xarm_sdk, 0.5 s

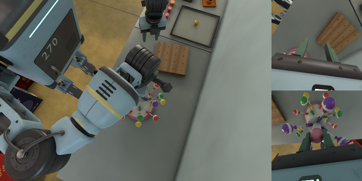R 476 -58 1073, 0 -1 -100, 13 -99 1, 35. L 417 231 1011, -1 0 -100, 85 53 -1, 50. Base. Camera 532 -232 1609, -13 29 -95, 93 37 -1
right.set_servo_cartesian([476.0, -58.2, 1073.5, 179.7, 0.3, 7.7])
right.set_gripper_position(267)
left.set_servo_cartesian([417.0, 231.1, 1010.7, -179.5, -0.2, 122.2])
left.set_gripper_position(389)
base.move(0.0, 0.0, 0.0)

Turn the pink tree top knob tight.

right.set_servo_cartesian([476.0, -58.4, 1072.3, 179.8, 0.0, -56.4])
right.set_gripper_position(229)
left.set_servo_cartesian([417.1, 231.3, 1011.1, -179.5, -0.2, 122.2])
